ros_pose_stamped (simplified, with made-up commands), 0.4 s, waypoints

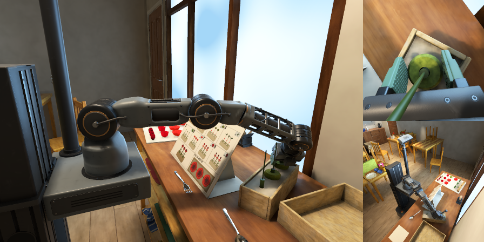R 721 -95 103, 29 57 -77, 89 -45 0, 55. Base. Camera 60 -672 500, 35 89 -28, 93 -36 0
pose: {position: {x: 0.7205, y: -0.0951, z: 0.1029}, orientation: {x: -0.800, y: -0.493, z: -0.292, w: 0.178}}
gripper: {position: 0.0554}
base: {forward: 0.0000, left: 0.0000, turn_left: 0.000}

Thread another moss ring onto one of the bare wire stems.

pose: {position: {x: 0.7206, y: -0.0951, z: 0.1008}, orientation: {x: -0.801, y: -0.491, z: -0.290, w: 0.183}}
gripper: {position: 0.0704}
base: {forward: 0.0002, left: 0.0000, turn_left: 0.001}
